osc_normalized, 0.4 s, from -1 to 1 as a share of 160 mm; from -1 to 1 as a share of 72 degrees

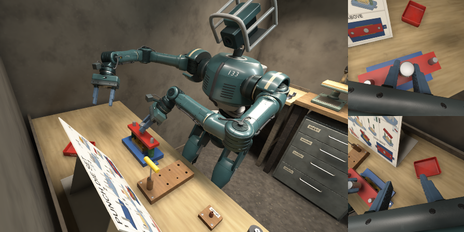R 580 -256 212, 41 48 -78, 76 -65 0, 58. L 470 -103 133, 55 -32 -77, -50 -87 0, 26. Base. Camera 832 463 594, -60 -62 -50, -76 64 11

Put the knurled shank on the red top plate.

[0.000, 0.000, 0.000, 0.000, 0.000, 0.000, -0.05, 0.000, -0.002, -0.056, 0.000, 0.000, 0.000, 0.99, 0.000, 0.000, 0.000]
